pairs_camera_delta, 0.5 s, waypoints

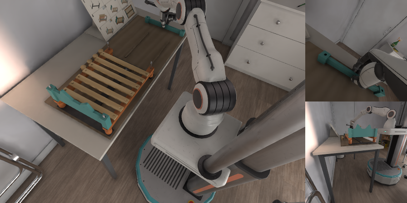R 89 -574 1314, -6 47 88, 48 -76 44, 6, tips 21 53 176, 33 80 178, 9 80 178, -14 57 89, -30 57 79. Base. Camera 1617, 8 -53 -84

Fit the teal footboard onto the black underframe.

position x=-2 y=-3 z=-14 grip=-6 thumb thumb_x=+4 thumb_y=+34 thumb_z=-14 index index_x=-3 index_y=-17 index_z=-7 middle middle_x=-1 middle_y=-16 middle_z=-8 ring ring_x=-1 ring_y=+1 ring_z=-7 little little_x=+0 little_y=+2 little_z=-6 | base forward=+0 left=+0 turn_left=+0.0
